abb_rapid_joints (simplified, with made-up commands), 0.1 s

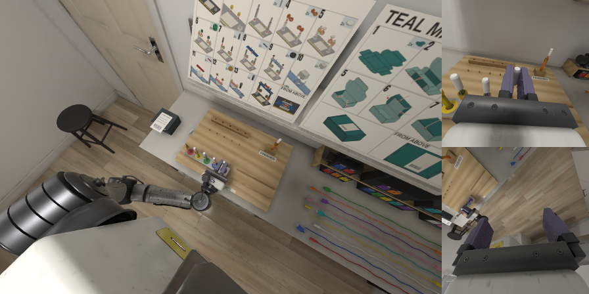R joints 114 73 -72 130 -55 115 -90, 300 -330 596, 0 0 -100, -39 -92 0, 94. L joints -9 27 -57 121 -82 -69 87, 339 121 193, 99 13 1, 13 -99 0, 12. Torso joints 550. Base. Head 37 69. Camera 205 34 813, 29 22 -93, 60 -80 0
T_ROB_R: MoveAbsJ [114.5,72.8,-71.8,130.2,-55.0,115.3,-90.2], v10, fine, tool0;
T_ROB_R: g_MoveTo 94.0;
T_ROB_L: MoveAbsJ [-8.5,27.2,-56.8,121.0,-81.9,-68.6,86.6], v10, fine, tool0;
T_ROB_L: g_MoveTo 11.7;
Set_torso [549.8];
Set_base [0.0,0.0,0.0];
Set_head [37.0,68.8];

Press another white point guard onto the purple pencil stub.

T_ROB_L: MoveAbsJ [-8.6,27.2,-56.7,121.0,-81.7,-68.6,86.7], v10, fine, tool0;
T_ROB_L: g_MoveTo 0.0;
Set_base [0.0,0.1,0.0];
